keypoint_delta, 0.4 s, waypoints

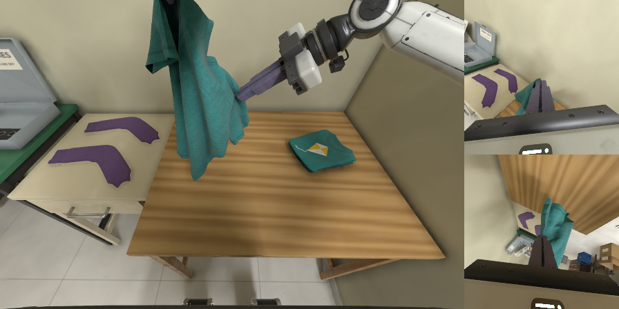R 27 224 395, -75 64 18, 4 31 -95, 2. L -89 29 346, -34 41 85, 75 -43 51, 3. Base. Head 0 49. Camera 542, 0 75 66, 100 0 0

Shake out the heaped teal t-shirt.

R508465506518521496522521506 L512494495468517481474526467 B500500500 E503499
